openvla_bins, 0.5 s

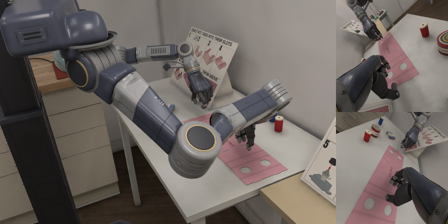R 244 97 991, 9 88 47, -29 -43 86, 31, tips 15 24 124, 21 70 126, 4 70 125, -12 71 122, -28 72 109. L 127 -20 1265, 13 91 41, -37 -34 86, 29, tips 16 -17 107, 16 -77 107, 6 -44 74, -10 -40 66, -22 -39 60. Base. Camera 1391, -10 -88 -46

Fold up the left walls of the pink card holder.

128 134 132 125 115 120 85 128 128 128 128 128 128 128 128 128 128 128 128 128 128 128 129 133 130 127 129 129 75 128 128 128 128 128 128 128 128 128 128 128 128 128 128 128 128 128 128
